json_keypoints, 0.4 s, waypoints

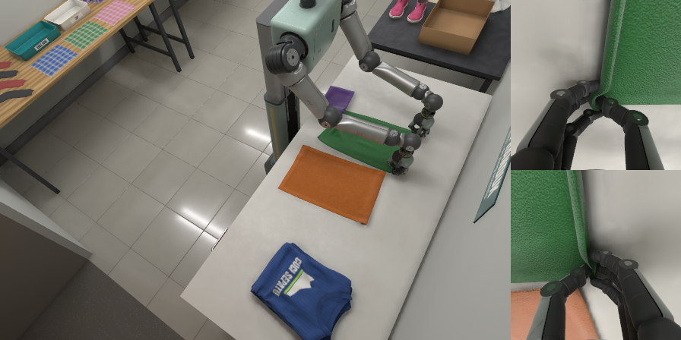R 607 -125 819, -5 1 -100, 100 -2 -5, 3, tips 0 -14 145, 23 -3 145, 0 7 147, -23 -3 143. L 611 126 819, -5 1 -100, -100 0 5, 4, tips 0 7 142, 23 -1 145, 0 -14 148, -23 9 142. Base. Camera 682 -1104 2266, -39 37 -84, 82 56 -14
{"right": {"points": [613.4, -125.8, 938.6, 595.9, -124.7, 819.4, 618.7, -125.1, 818.2], "thumb": [0.0, -13.5, 144.6], "index": [23.0, -2.7, 144.8], "middle": [0.0, 7.0, 147.5], "ring": [-23.0, -3.5, 142.8]}, "left": {"points": [616.8, 125.0, 939.2, 598.6, 125.7, 820.0, 622.4, 125.6, 818.8], "thumb": [0.0, 7.2, 142.3], "index": [23.0, -0.6, 145.2], "middle": [0.0, -14.3, 147.6], "ring": [-23.0, 9.2, 142.1]}, "base": [0.0, 0.0, 0.000]}

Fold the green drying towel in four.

{"right": {"points": [609.5, -126.7, 942.4, 595.3, -125.5, 822.8, 615.3, -125.8, 822.1], "thumb": [0.0, 10.0, 132.4], "index": [23.0, -11.8, 139.7], "middle": [0.0, -9.2, 139.9], "ring": [-23.0, -8.1, 140.1]}, "left": {"points": [611.8, 125.0, 942.9, 598.5, 125.6, 823.2, 618.5, 125.6, 822.6], "thumb": [0.0, -10.7, 132.7], "index": [23.0, 7.3, 141.1], "middle": [0.0, 2.5, 141.0], "ring": [-23.0, 10.9, 141.1]}, "base": [-0.1, 0.0, 0.000]}
